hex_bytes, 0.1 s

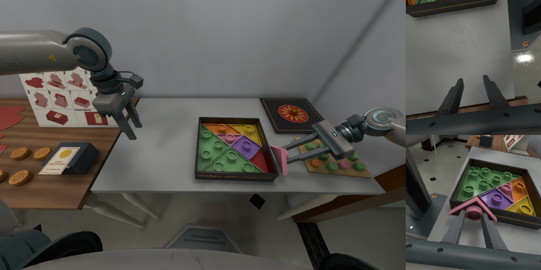R 315 436 281, -78 62 -4, -4 0 100, 40. L -247 359 337, 0 100 0, -4 0 -100, 49. Base. Camera 1290, 0 75 66, 100 0 0

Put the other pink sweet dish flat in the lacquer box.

8478097F17F672D7F3CEB8008008008008008009DD800800800
